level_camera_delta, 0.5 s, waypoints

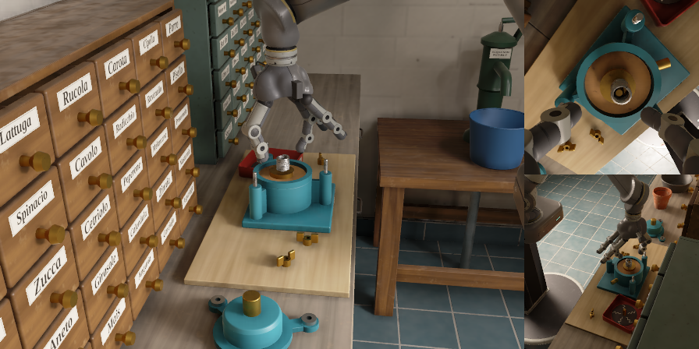R 30 454 1080, 0 100 0, 87 0 49, 67, tips 0 -46 176, 30 124 157, 0 44 178, -30 124 157. Camera 1453, -1 43 90, 100 2 0

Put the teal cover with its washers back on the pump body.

R472495318501530499499t500500500i500500500m500500500r500500500
